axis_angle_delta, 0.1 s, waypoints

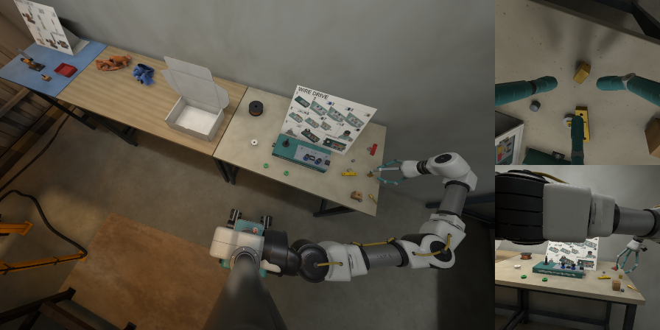R 533 -646 68, 15 26 -95, -92 39 -4, 50, tips 0 -33 199, 27 16 199, -27 16 199. Base. Camera 104 -14 955, 35 9 -93, 21 -98 -2

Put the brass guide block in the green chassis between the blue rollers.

position: 0.1 0.0 -0.1; rotation: -0.31 -0.05 0.95 15.2; gripper: 4.8; thumb: 0.0 0.1 0.0; index: -0.1 0.0 0.0; middle: 0.2 -0.1 0.0
base: -0.1 0.0 0.0
